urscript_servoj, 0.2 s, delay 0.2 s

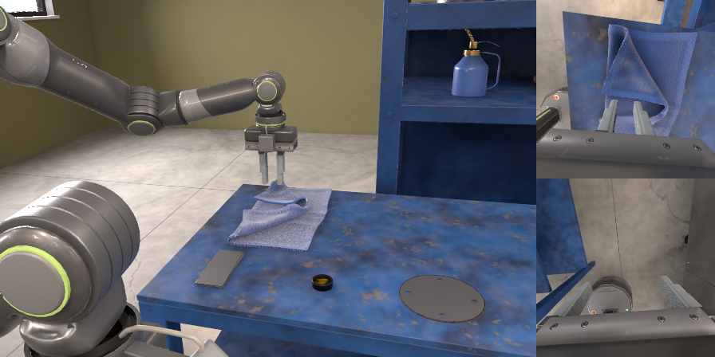R joints 48 11 68 14 -115 8, 640 -233 114, 0 0 -100, 0 -100 0, 110. L joints 28 48 68 44 -102 82, 528 547 74, 0 0 -100, 100 3 0, 25. Torso joints 835. Camera 830 -433 453, -29 89 -35, 96 29 -4
servoj([0.8403, 0.1958, 1.1881, 0.2357, -2.0055, 0.1430]) # right
rq_move(0) # right
servoj([0.4863, 0.8368, 1.1907, 0.7668, -1.7728, 1.4344]) # left
rq_move(197) # left
set_torso([0.835])

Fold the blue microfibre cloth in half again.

servoj([0.8422, 0.1962, 1.1823, 0.2353, -2.0021, 0.1417]) # right
servoj([0.3694, 0.9071, 1.3042, 0.8678, -1.7595, 1.4795]) # left
rq_move(194) # left
